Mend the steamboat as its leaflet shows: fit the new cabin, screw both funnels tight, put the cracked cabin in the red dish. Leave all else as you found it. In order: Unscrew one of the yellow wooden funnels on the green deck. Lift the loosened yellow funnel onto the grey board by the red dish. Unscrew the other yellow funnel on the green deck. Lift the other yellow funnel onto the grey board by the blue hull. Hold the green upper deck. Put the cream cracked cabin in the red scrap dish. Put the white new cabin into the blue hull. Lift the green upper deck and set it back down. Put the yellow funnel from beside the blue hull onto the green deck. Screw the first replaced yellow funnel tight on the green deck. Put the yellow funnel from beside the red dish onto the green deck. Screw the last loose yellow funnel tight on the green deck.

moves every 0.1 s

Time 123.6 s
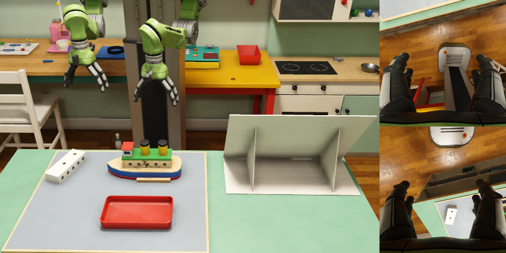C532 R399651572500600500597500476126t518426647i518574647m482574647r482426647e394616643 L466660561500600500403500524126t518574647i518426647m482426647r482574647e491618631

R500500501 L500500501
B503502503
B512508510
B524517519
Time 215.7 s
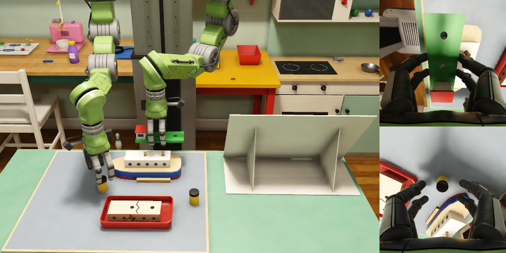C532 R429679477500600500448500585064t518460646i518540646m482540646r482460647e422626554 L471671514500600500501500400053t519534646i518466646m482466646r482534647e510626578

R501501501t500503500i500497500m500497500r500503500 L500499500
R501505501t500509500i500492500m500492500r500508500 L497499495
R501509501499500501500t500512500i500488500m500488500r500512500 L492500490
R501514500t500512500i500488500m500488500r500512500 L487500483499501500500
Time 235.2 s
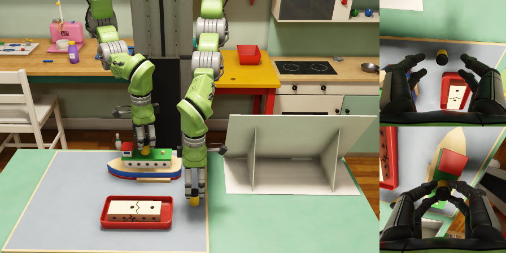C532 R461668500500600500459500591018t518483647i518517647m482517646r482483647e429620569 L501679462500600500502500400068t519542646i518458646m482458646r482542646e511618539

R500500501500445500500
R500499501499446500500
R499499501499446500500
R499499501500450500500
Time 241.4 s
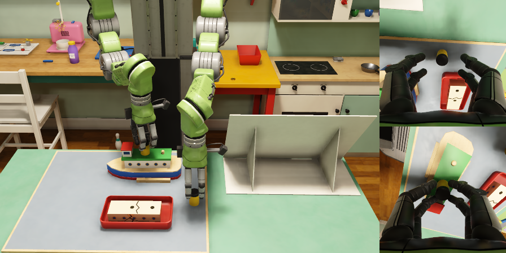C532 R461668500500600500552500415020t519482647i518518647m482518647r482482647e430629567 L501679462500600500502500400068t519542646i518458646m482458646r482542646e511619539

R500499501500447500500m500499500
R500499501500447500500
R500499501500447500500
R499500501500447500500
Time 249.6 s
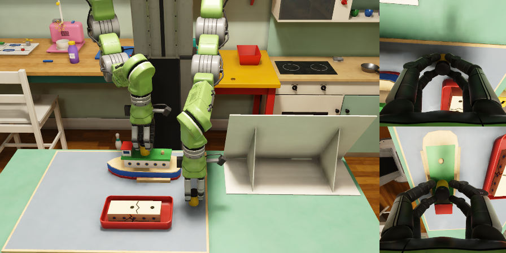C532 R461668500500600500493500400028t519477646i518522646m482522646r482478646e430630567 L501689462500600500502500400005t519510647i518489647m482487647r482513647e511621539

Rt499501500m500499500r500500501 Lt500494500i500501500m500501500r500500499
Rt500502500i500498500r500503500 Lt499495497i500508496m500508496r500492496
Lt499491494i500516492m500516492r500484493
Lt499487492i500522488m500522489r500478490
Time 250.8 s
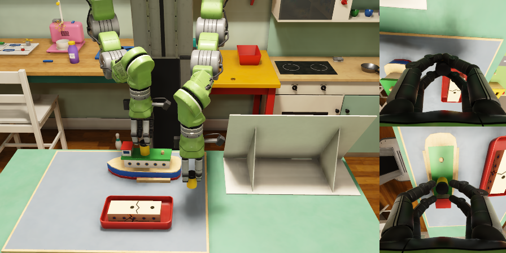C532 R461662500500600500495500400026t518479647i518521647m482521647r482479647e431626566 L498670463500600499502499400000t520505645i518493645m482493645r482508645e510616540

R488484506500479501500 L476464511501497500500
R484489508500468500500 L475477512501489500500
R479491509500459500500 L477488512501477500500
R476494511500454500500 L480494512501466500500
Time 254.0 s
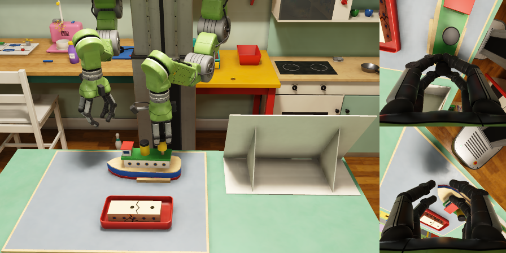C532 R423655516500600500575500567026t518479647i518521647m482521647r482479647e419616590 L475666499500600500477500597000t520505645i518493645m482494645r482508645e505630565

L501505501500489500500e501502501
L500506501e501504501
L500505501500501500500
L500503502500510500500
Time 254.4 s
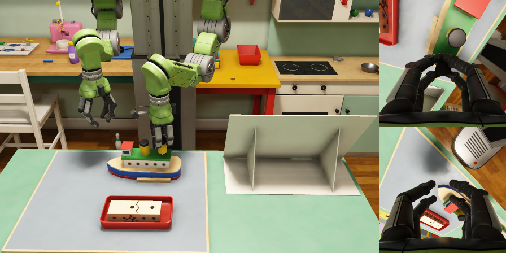C532 R423655516500600500575500567026t518479647i518521647m482521647r482479647e419617590 L475668499500600500468500595000t520505645i518493645m482494645r482508645e506631565

L500501502500522501500
L500501502500537500500
L500501501500549500500
L500501502500554500500
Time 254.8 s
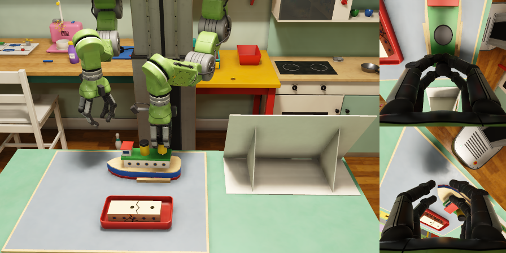C532 R423655516500600500575500567026t518479647i518521647m482521647r482479647e419617590 L475668499500600500516500599000t520505645i518493645m482494645r482508645e506629566

L501501502500555500500
L501501502500556500500
L501501502500556500500
L501501502500555500500
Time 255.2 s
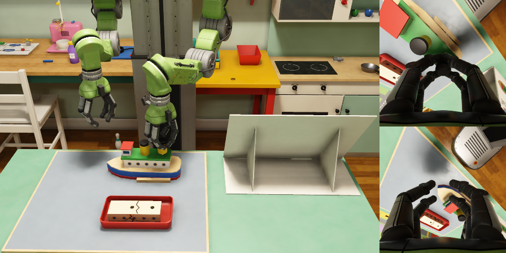C532 R423655516500600500575500567026t518479647i518521647m482521647r482479647e419617590 L475668499499600500582501557000t520505645i518493645m482494645r482508645e507626567

L501501502500555499500
L501501501500555499500
L501501501500556500500
L501501501500555500500
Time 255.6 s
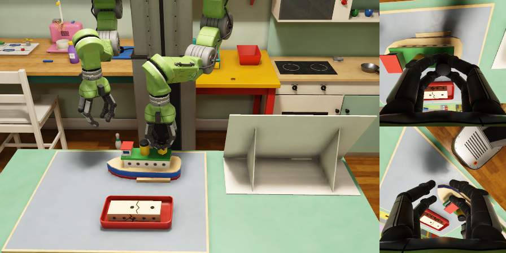C532 R423655517500600500575500567026t518479647i518521647m482521647r482479647e419617590 L475668500500600500598500481000t520505645i518493645m482494645r482508645e507623568

L501501501500555500500
L501501501500555500500
L501501501499555500500
L501501501499555500500
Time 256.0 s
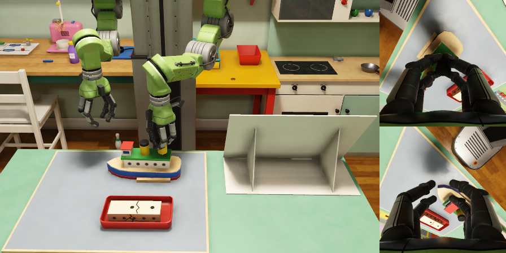C532 R423655516500600500575500567026t518479647i518521647m482521647r482479647e419617590 L475668500500600500555501416000t520505645i518493645m482494645r482508645e507620568

L501501501500555500500
L501501501500555500500
L501501501499555500500
L500501501499555500500
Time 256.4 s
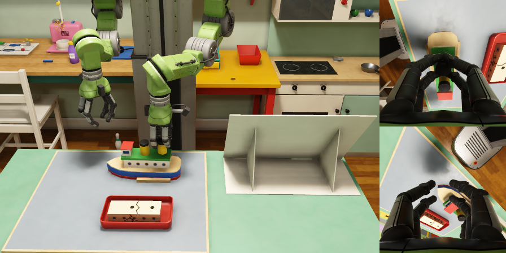C532 R423655516500600500575500567026t518479647i518521647m482521647r482479647e419617590 L475668500500600500479500402000t520505645i518493645m482494645r482508645e507617569

L500501501500555500500
L500501501500555500500
R500500500 L500501501500555501500
L500501501500555501500e501498501
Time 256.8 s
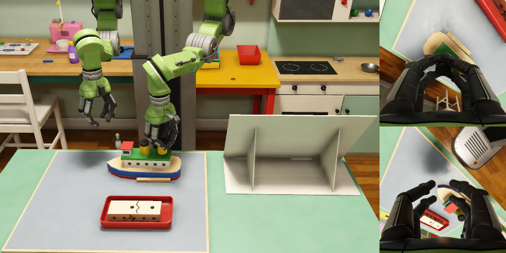C532 R423655516500600500575500567026t518479647i518521647m482521647r482479647e419617590 L475669500500600500415500447000t520505645i518493645m482494645r482508645e507613569

L500501501500556500500e500502500
L499501501500555500500
Re500499500 L499501502500555500500e500502500
L500501502500555501500
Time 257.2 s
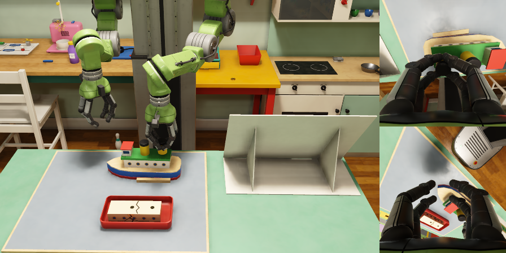C532 R423655516500600500575500567026t518479647i518521647m482521647r482479647e419617589 L475669500500600500403500524000t520505645i518493645m482494645r482508645e507613569

L500501502501551501500
L499501502501533500500
hold
hold
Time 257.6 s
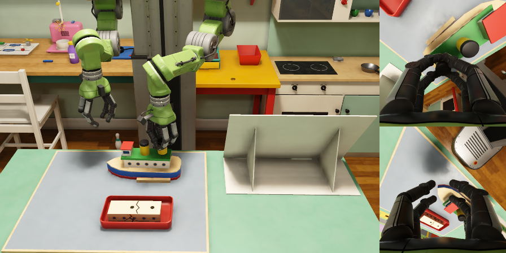C532 R423655516500600500575500567026t518479647i518521647m482521647r482479647e419617590 L475669499500600500426500567000t520505645i518493645m482494645r482508645e508612569

hold
L500501502500499500500t499490495i500517492m500514493r500484493
L500501502500496500500t499499498i500507496m500505497r500494497
L500501502501492500500t499508501i500494501m500493501r500505501
L500501502501486500500t499511501i500490501m500490501r500509501
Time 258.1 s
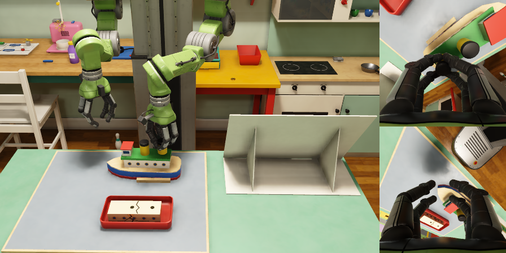C532 R423655516500600500575500567026t518479647i518521647m482521647r482479647e419617590 L475669500500600500423500563000t520507645i518492645m482492645r482509645e508612569

L500500502500477500500t498512502i500489502m500489502r500510502
L500500502500467500500t499509501i500491501m500491501r500508501
L500499501500457500500t500502501i500496501m500497501r500503501
L500499501500450500500t500499500i500500499r500500501
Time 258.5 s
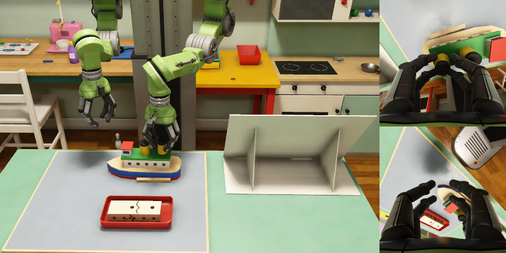C532 R423655516500600500575500567026t518479647i518521647m482521647r482479647e419617590 L475669500500600500403500523022t518519647i518481647m482481646r482518647e507615569

L500499501500447500500i500502500m500502500r500499500
L501499501500446500500
L500499500500447500500
L500499500500447500500
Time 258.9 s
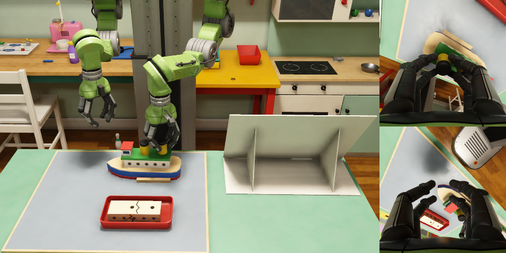C532 R423655516500600500575500567026t518479647i518521647m482521647r482479647e419617590 L475669500500600500415500448019t518518647i518483647m482483647r482515646e507619569

L500499501500446499500
L500499501500446499500
L500499501500446500500
L500500501500446500500
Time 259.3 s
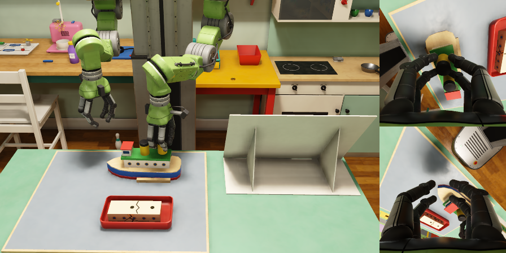C532 R423655516500600500575500567026t518479647i518521647m482521647r482479647e419617590 L475669500500600500477500403019t518518647i518483647m482483647r482517647e507622568

L500499501500446500500
L500499501500446500500
L501499501500447500500
L501500501500447500500
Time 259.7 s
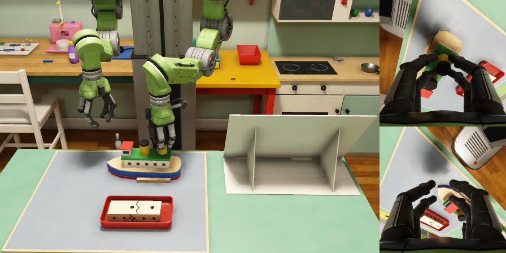C532 R423655516500600500575500567026t518479647i518521647m482521647r482479647e419617590 L475668500500600500553500415019t518518647i518483647m482483647r482517647e507626567

L500499500500447500500
L500499501500446500500
L500499501500446500500e499501499
L500499501501446500500
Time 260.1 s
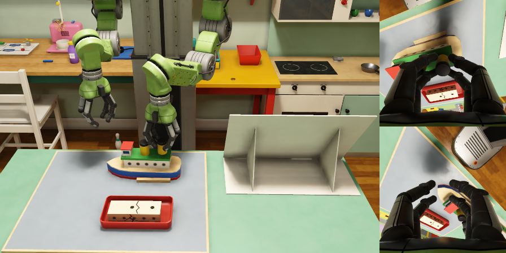C532 R423655516500600500575500567026t518479647i518521647m482521647r482479647e419617590 L475668500500600500597500478019t518518647i518483647m482484646r482517647e506629567

L500499501500446500500e500499498
L501500501500446500500e500500499
L501499501500446500500e500500499
L501499501500446500500e500500498
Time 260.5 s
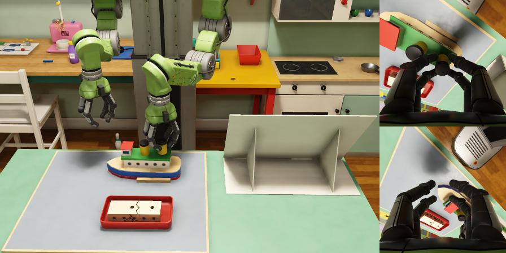C532 R423655516500600500575500567026t518479647i518521647m482521647r482479647e419616590 L475668500500600500584500554018t518518647i518484647m482484646r482517647e506629566

L500499501500446500500e500500499
L500499501500450500500e500498500
L500499501500469500500
L500500501500488500500
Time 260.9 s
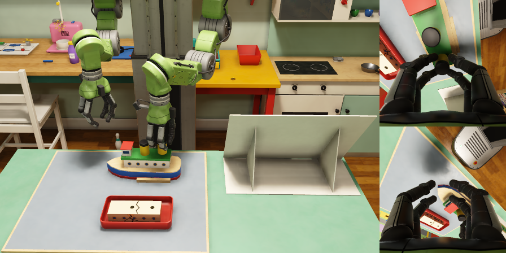C532 R423655516500600500575500567026t518479647i518521647m482521647r482479647e419616590 L475668500500600501534499594018t518518647i518483647m482484646r482517647e506628566

hold
hold
Lt500497500i500503500m500502500r500497500
L501499501499501500500t500495500i500505500m500504500r500495500
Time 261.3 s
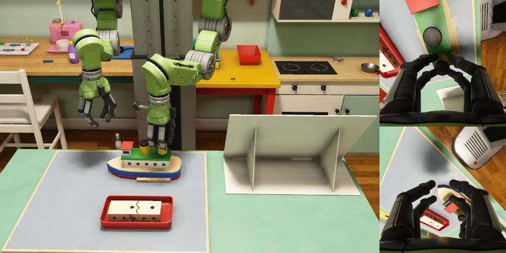C532 R423655516500600500575500567026t518479647i518521647m482521647r482479647e419616590 L475668500500600500532500595016t518516647i518485647m482484646r482516647e506629566

Lt500495500i500505500m500505500
L500499501500501500500t500495500i500506500m500505500r500495500
Lt500495500i500501500m500505500r500495500
L500500501500502500500t500495500m500505500r500495500
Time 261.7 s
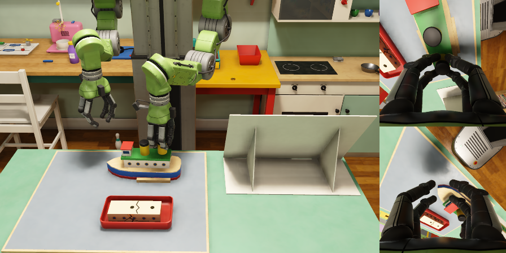C532 R423655516500600500575500567026t518479647i518521647m482521647r482479647e419616590 L475668500500600500533500594006t518510647i518488647m482488647r482511647e506628566

Lt500494500m500506500r500500499
L501500501500504500500t500494499m500507499r500501499
L500500501500513500500t500497499i500503499m500504498r500496499
L500500501500523500500t500493496i500512495m500512494r500488496
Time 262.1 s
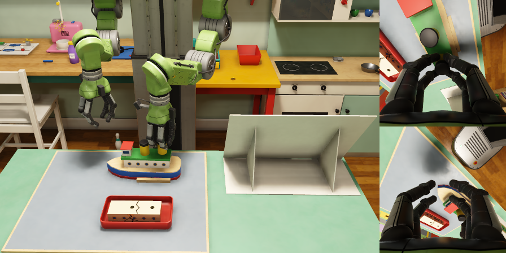C532 R423655516500600500575500567026t518479647i518521647m482521647r482479647e419616590 L475668500500600500546500589003t519507647i518488647m482490647r482511647e506628566

L500500501500536500500t499487493i500520491m500519490r500480491
L500499501500547500500t499485492i500523489m500523488r500477489
L500499502500552500500
L500498502500553501500
